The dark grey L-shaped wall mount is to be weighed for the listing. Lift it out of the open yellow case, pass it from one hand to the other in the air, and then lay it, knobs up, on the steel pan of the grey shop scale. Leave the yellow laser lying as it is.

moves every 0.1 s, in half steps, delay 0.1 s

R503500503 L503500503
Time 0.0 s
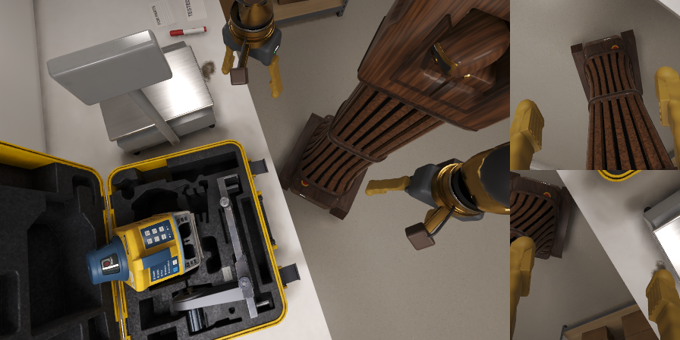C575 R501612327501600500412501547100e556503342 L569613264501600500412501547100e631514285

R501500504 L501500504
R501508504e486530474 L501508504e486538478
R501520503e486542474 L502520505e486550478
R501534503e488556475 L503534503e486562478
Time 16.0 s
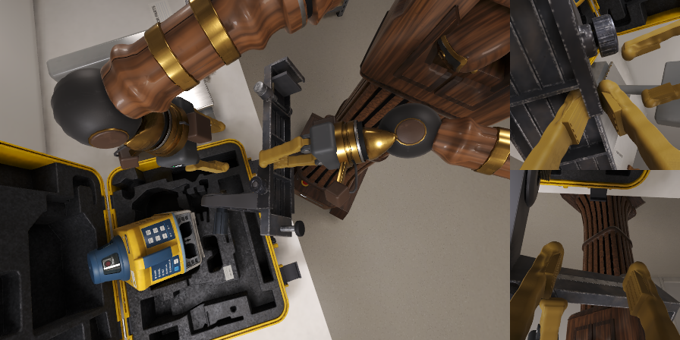C575 R487604285540590516491487599056e531533318 L506605283416554497446416506008e622551263

R534514464507522492500 L506506571501510503500e483536506
R525510480504516495500 L508502550e488530504
R517504494 L506496528499504502500e493520502
R514504503 Le498514499
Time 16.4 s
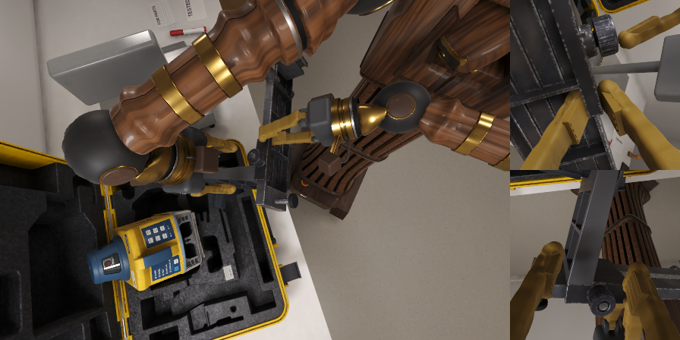C575 R491606278545588514503482598056e529539316 L506607294415553502447415508008e620558264

R512502509499502497500
L507496505
hold
hold
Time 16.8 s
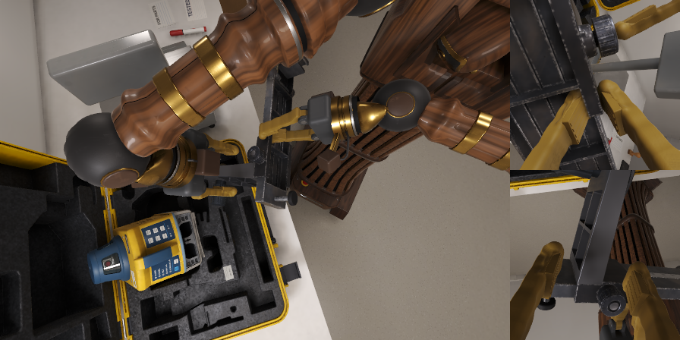C575 R491606277546588514504483598056e529539316 L506607295415553502447415508008e620559263

hold
R510500513
R512498513 L509494506
hold
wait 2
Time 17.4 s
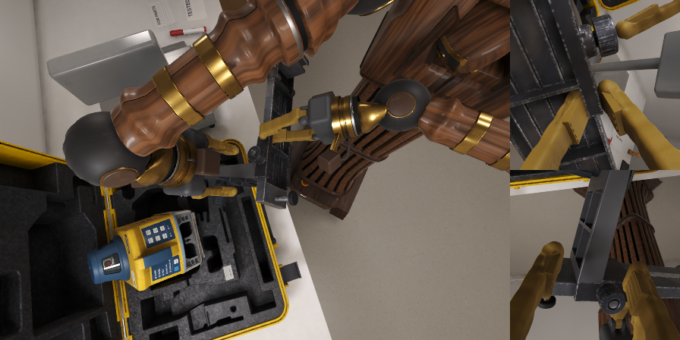C575 R491606277546588513504483598056e529539316 L506607295415553502447415508008e620559263

hold
R519516512501500498500
R530530512498498499500
R539548511496498499500
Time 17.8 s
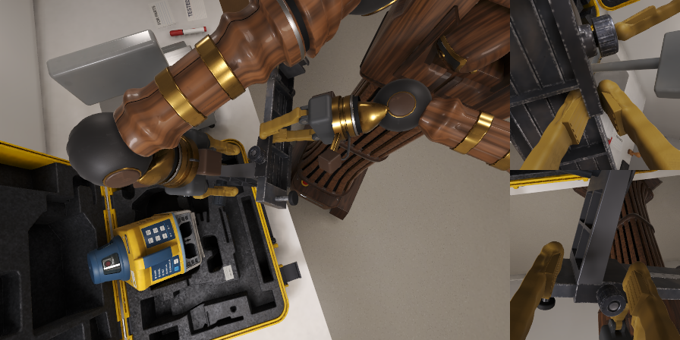C575 R492607277546588514503483598056e530539316 L506607295415553502447415508008e620559263

R541556512496498499500
R541556512e499550480
R534550511e497552481
R528538511
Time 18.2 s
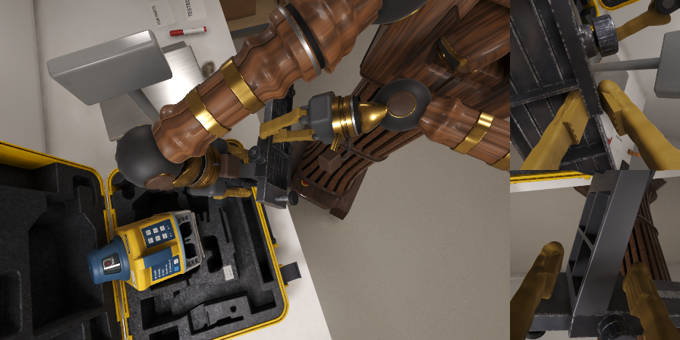C575 R498616278547588513502484599056e534539313 L506607295415553502447415508008e620559263

R520524510 L507496505
R512510507
R509502506
hold
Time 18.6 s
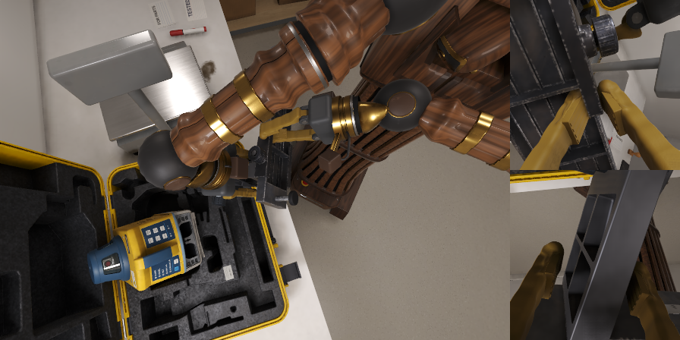C575 R501622279547588513502485599056e537541312 L506607295415553503447415508008e620559263

R507498505500500500460
R504496506500500500460
R504498506500500500460
R504498506498500499460
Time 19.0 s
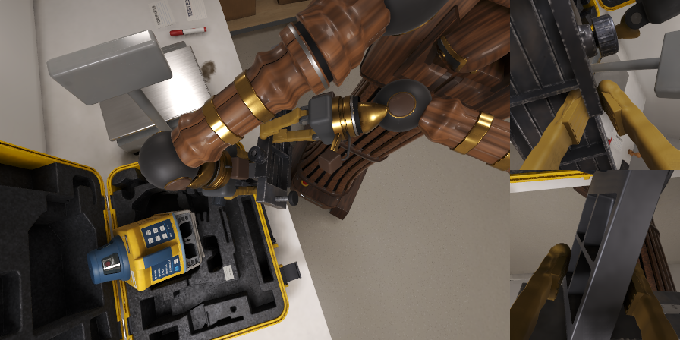C575 R501622279547588513502484599036e537541312 L506607295415553502447415508008e620559263

R506496507500500500472
hold
hold
hold
L505502504498502499524
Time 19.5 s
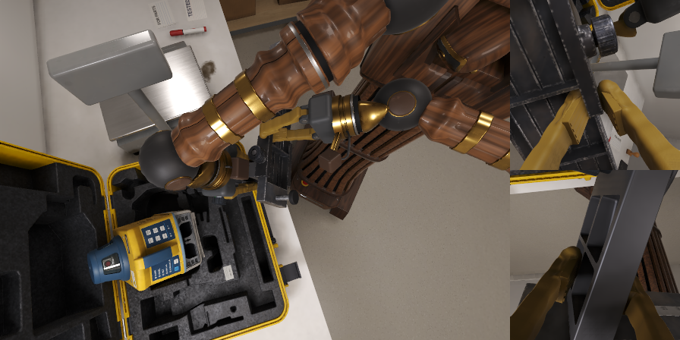C575 R501622279546588512503485599026e537541312 L506606295415553503447415507008e620559263

hold
hold
hold
R507492514506502496500
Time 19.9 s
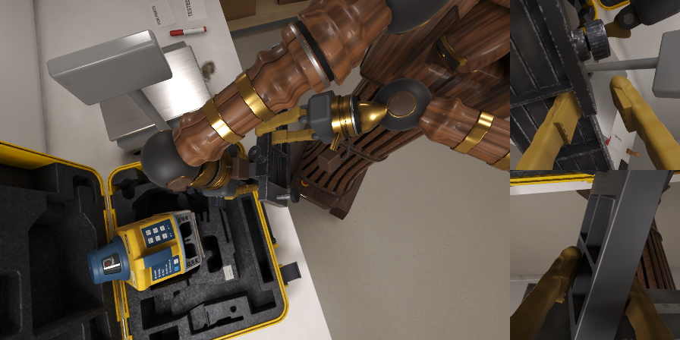C575 R501622278545589511501487599026e538540312 L506606295415553503448415508032e620559263

R507494514 L507504505
L513498505
L525490503
L544478502
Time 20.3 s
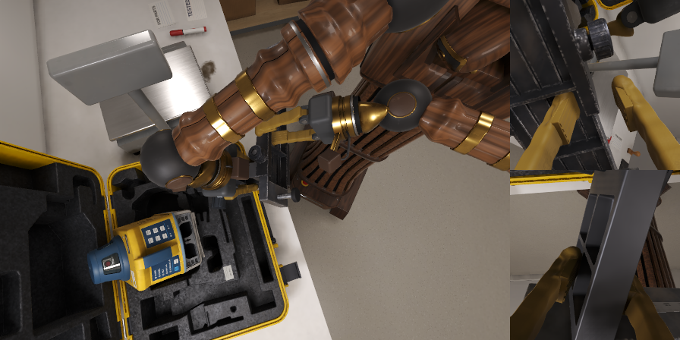C575 R501622278546588511502487599026e537540312 L506606295415553503448415508032e620559263

L565466498
R503494519505498498500 L581464496501500498500
R496496531506494500500 L589470486
R487500555505486504500 L591480478
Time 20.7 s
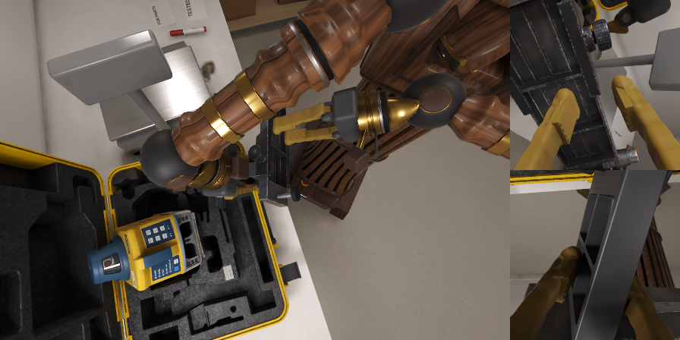C575 R501622278546588511501487599026e537540312 L514602294415553503448415508032e628556258

R474504582506476507500 L588484474e580508461
R466504603507470509500 L575490480e572516466
R463502610508464512500 L557494486
R463498606506460513500e492510499 L535496494
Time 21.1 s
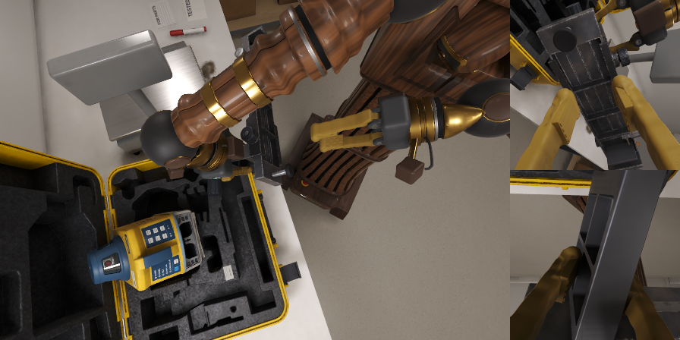C575 R496624290540590517488487598026e538537313 L530598289415553503447415508032e641555251

R464498602505458515500e497510497
R466496596503460514500e499508497
R468492593502460516500
R470490587502460516500
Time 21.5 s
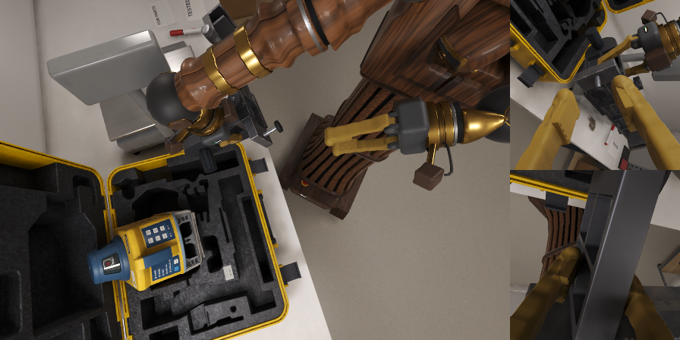C575 R490626306528593523468486594026e540533314 L534597287415553503447415508032e646555250

R472490581502460516500
R474490576500460515500
R474490571499460514500
R474490567496460516500
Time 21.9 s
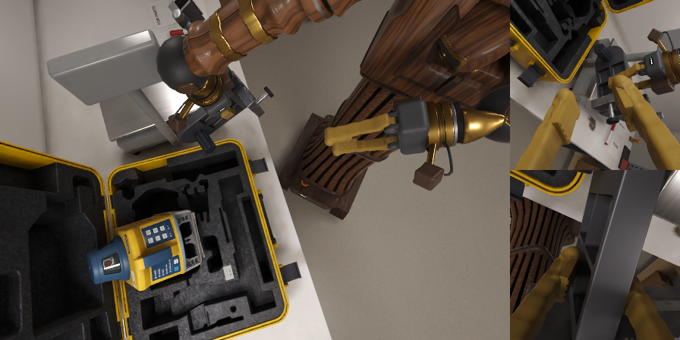C575 R484626322513596526444485581026e540527317 L534597287415553503447416508032e646555250

R474492565496460516500
R473492563496460516500
R473494558494462515500
R470494555492462514500e471490525
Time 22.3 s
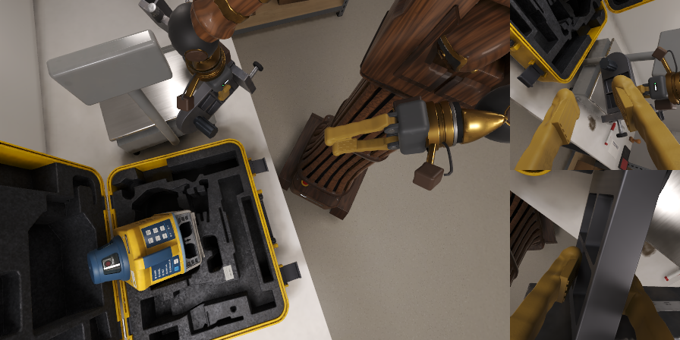C575 R480626333499598522426485565026e538520324 L534597287415553503447416508032e646555250

R469496552492462514500
R467500551492462514500
R466502549490462513500
R463506545489460511500
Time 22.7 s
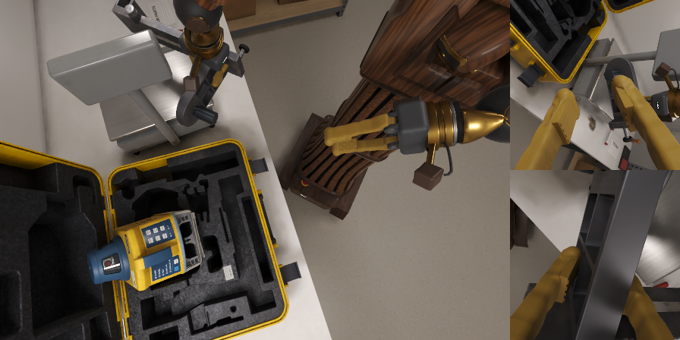C575 R474628341489598513412484546026e529513335 L534597287415553503447416508032e646555250

R459510544489460511500
R455516543487462510500
R450522540487462510500
R444526538486462509500
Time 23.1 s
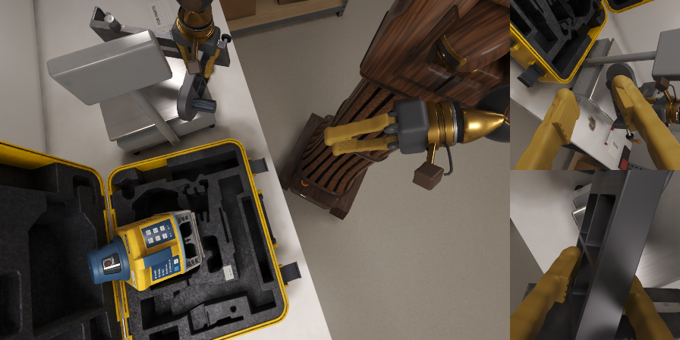C575 R467632348484599501404484523026e516510355 L534597287415553503447416508032e646555250

R438532538486462509500
R437532535488466508500
R440532532488472508500
R452524524491478507500
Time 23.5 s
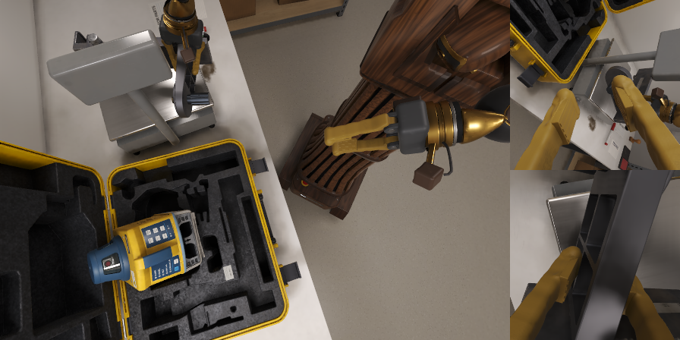C575 R456639354485598487401485500026e502518375 L534597287415553503447416508032e646555250

R465514518494486509500
R479500511496492509500
R491492507
hold
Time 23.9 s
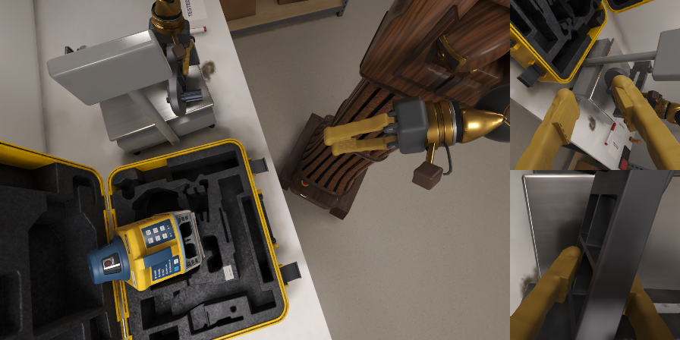C575 R449645357486597481402484489026e496526385 L534597288415553503447416508032e646555250

hold
hold
hold
R501498509502496505500
R501510513502492507500
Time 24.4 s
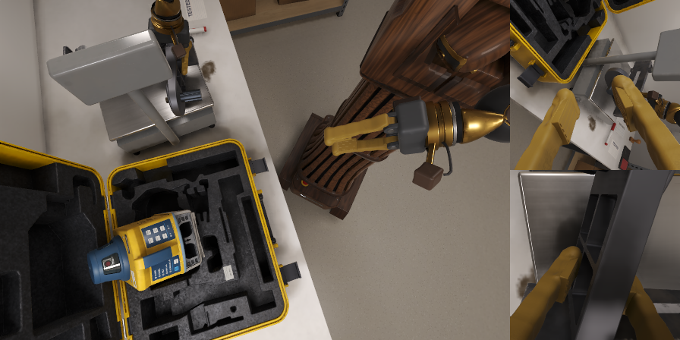C575 R449645357486597481402483489026e496526385 L534597287415553503447416508032e646555250

R501524520503488508500
R502530522502488507500
R502526518502492507500
R502516512
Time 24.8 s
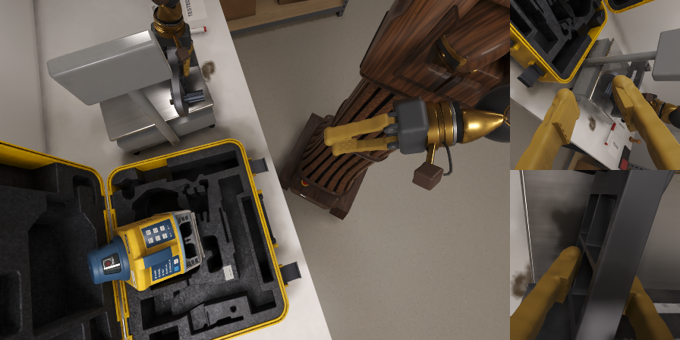C575 R448650359486597481403483482026e494530387 L534597287415553503447416508032e646555250

R502506507
R502500505
hold
hold
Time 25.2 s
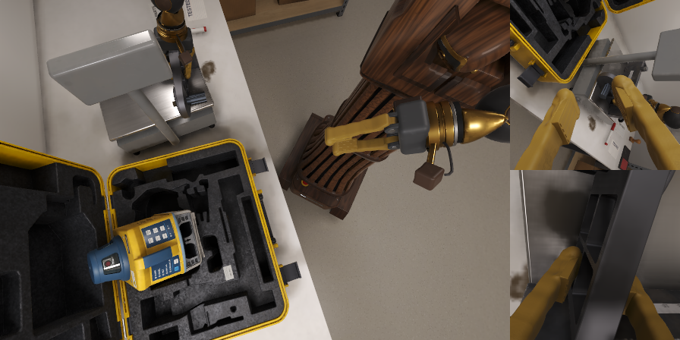C575 R448653360486597481403482481026e492533388 L534597287415553503447416508032e646555250

hold
hold
R502498505500500504530
hold
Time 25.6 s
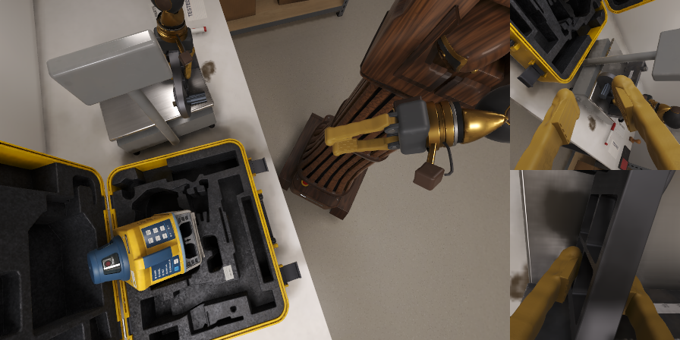C575 R448653360486597481403482481026e492533388 L534597287415553503447416508032e646555250

hold
hold
R502492507
R503482510499500502500
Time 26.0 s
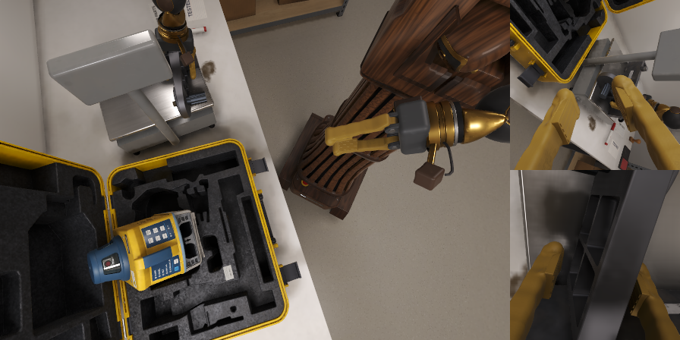C575 R449654360485597482404481481056e492533387 L534597287415553503447416508032e646555250

R506464511
R509440514
R510420517
R501410509e531446461
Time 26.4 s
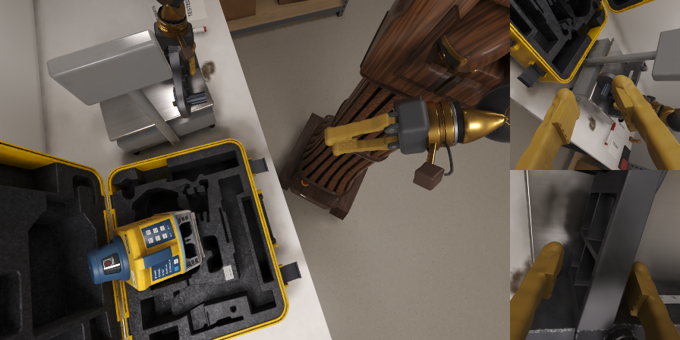C575 R449649361484597481404480481056e495529389 L534597287415553503447416508032e646555250

R486408497e528454446
R466410478
R450412463
R445416459
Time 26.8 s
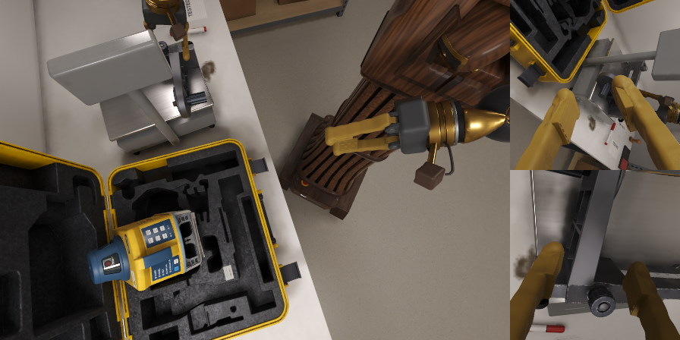C575 R447633360484597481404480481056e501518387 L535597287415553503447416508032e646555250

R449424460
R462442470
R475460482
R488478493
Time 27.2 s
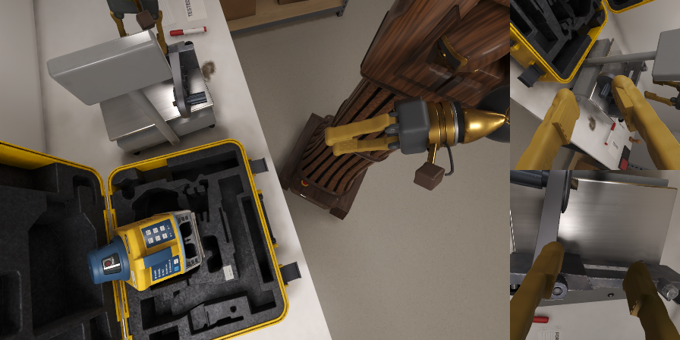C575 R439621353484597481404481481056e504515380 L535597287415553503447416508032e646555250

hold
hold
hold
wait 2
R500496506
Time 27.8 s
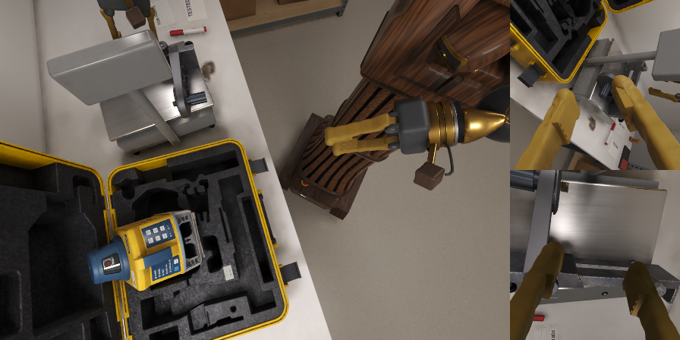C575 R436618351484597481404481481056e504515379 L534597287415553503447416508032e646555250

hold
R500498506
hold
hold
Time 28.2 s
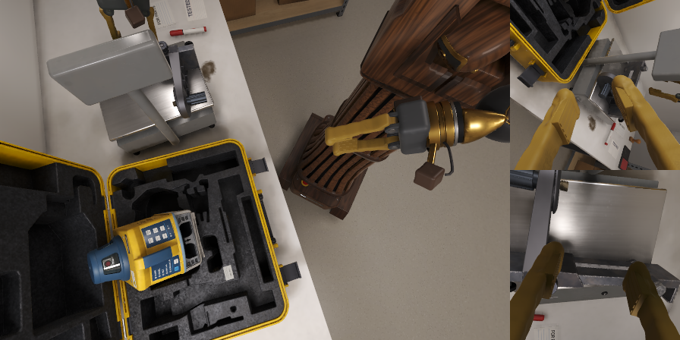C575 R436618351484597481404481481056e504515379 L534597287415553503447416508032e646555250

hold
hold
hold
hold
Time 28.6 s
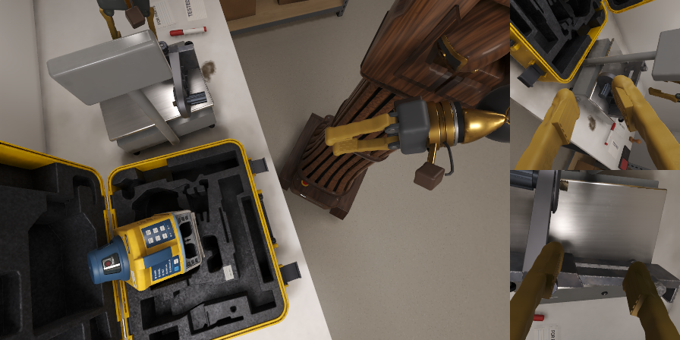C575 R436618351484597481404480481056e504515379 L534597287415553503447416508032e646555250

hold
hold
hold
hold
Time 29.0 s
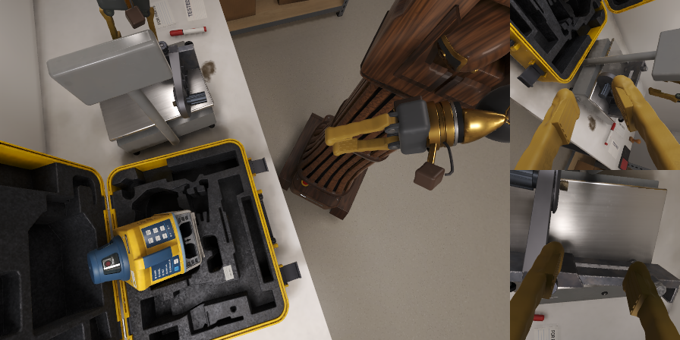C575 R436618351484597481404480481056e504515379 L534597287415553503447416508032e646555250

done
